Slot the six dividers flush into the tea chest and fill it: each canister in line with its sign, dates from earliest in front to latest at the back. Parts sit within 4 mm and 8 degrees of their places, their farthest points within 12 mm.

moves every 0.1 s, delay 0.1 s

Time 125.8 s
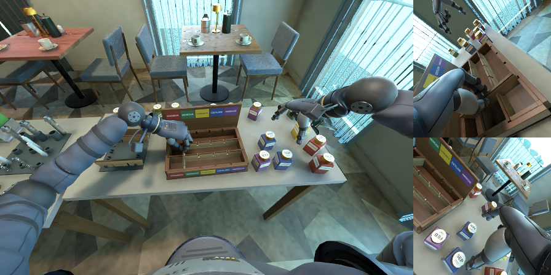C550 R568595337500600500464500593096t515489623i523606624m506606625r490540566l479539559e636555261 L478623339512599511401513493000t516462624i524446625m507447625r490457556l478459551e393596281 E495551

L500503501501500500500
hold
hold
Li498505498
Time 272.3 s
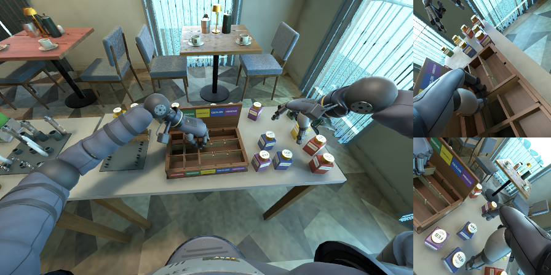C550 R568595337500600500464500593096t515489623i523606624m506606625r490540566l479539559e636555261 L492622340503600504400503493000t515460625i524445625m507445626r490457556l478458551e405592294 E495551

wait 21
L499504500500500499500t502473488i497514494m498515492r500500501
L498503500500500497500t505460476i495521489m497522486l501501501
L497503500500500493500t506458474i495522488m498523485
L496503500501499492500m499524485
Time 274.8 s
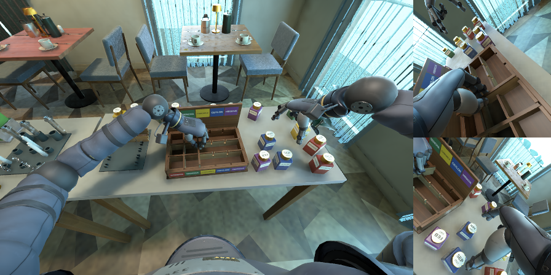C550 R568595337500600500464500593096t515489623i523606624m506606625r490540566l479539559e636555261 L492622340508600504401509493000t515459624i525445625m506445626r490457557l479459552e404593292 E495551

L498503500500500499500r499500499l500499499
L500503500499500506500i494523488
L502504500499500506500
L501505500
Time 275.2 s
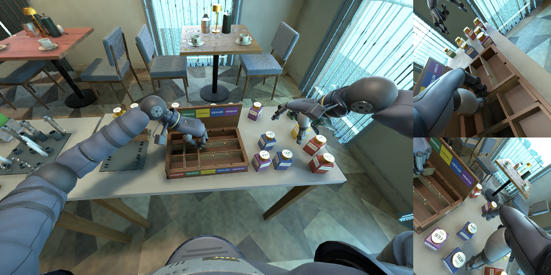C550 R568595337500600500464500593096t515489623i523606624m506606625r490540566l479539559e636555261 L492622340506600504401506492000t515459624i524446625m507445626r490457556l478458551e404593292 E495551

L500506499
L500507499
hold
hold
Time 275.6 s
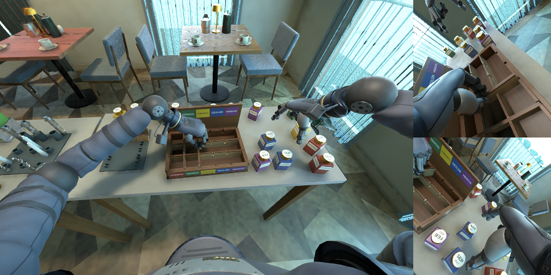C550 R568595337500600500464500593096t515489623i523606624m506606625r490540566l479539559e636555261 L492622341506600504401506492000t514459624i523446625m507446626r489457556l478458551e405593293 E495551

hold
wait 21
L500504499502499500500
L500502499504499501500
L503502499504499507500
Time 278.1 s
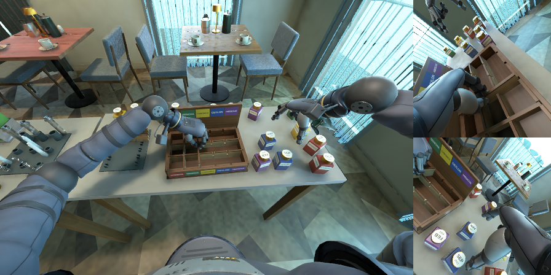C550 R568595337500600500464500593096t515489623i523606624m506606625r490540566l479539559e636555261 L492622341506600506401506491000t514459624i523446625m507445626r489457556l478458551e404593292 E495551

L505503499502500512500
L502503499501500503500
L497503500502500490500
L493503499502500483500
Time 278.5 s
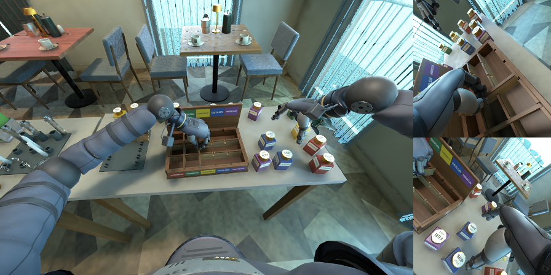C550 R568595337500600500464500593096t515489623i523606624m506606625r490540566l479539559e636555261 L492622340500600509400501491000t514460624i523446625m507446626r489457556l478458551e403593292 E495551

L492504499502500484500
L497503500500500497500
L503503501499500511500t507459475m497525483r500499500
L505503501499500516500
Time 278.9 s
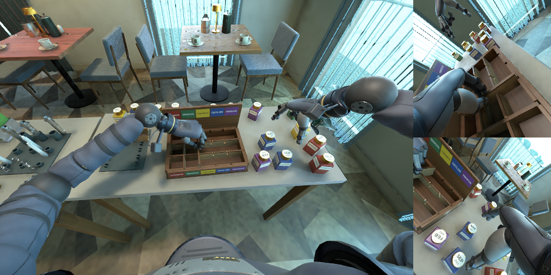C550 R568595337500600500464500593096t515489623i523606624m506606625r490540566l479539559e636555261 L492623340512599510401513491000t514459624i523445625m507445626r489457556l478458551e402595290 E495551

L505502501499500513500e512486518
L501502500500500503500
L497503500501500493500
L497504500501500493500
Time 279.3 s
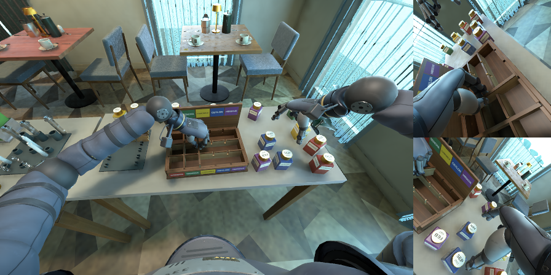C550 R568595337500600500464500593096t515489623i523606624m506606625r490540566l479539559e636555261 L492623340500600509400501491000t515460624i523446625m506446626r490457556l478458551e404591294 E495551

hold
hold
hold
hold
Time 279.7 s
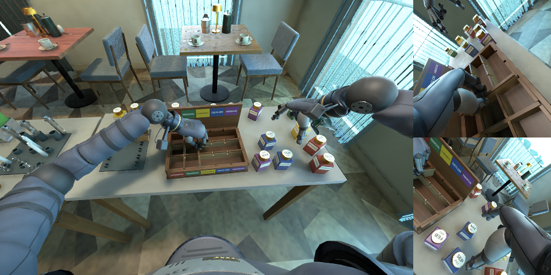C550 R568595337500600500464500593096t515489623i523606624m506606625r490540566l479539559e636555261 L492623340506599510401507491000t515460624i523446625m506446626r490457556l478458551e403593291 E495551

L499503499
hold
hold
hold
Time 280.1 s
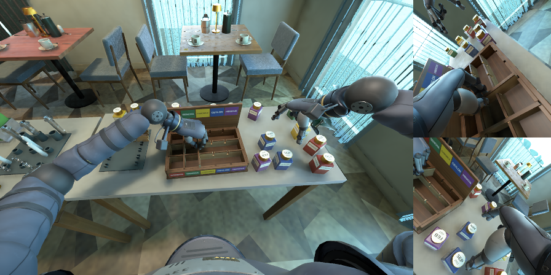C550 R568595337500600500464500593096t515489623i523606624m506605625r490540566l479539559e636555261 L492623340506599510401507491000t515460624i523446625m506446626r490457556l478458551e402593291 E495551

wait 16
L499502499502500498500
L498500499504500498500
L501500500503500506500
L504501500502500512500
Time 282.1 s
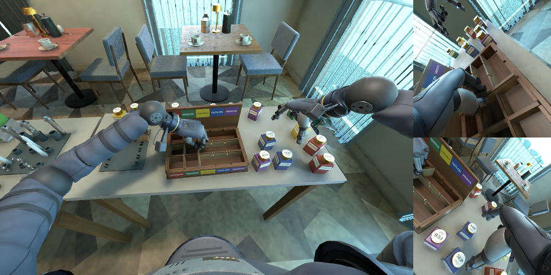C550 R568595337500600500464500593096t515489623i523606624m506606625r490540566l479539559e636555261 L492623340508599513401509491000t515460624i523446625m506446626r490457556l478458551e401594290 E495551

L502501500501500506500
L499502500501500498500
L498504500501500496500
L498505500
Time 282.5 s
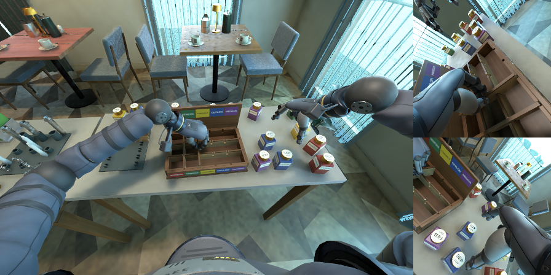C550 R568595337500600500464500593096t515489623i523606624m506606625r490540566l479539559e636555261 L492623340500599514400501491000t515460624i523446625m506446626r490457556l478458551e403592292 E495551

L499507500
L500508500
hold
hold
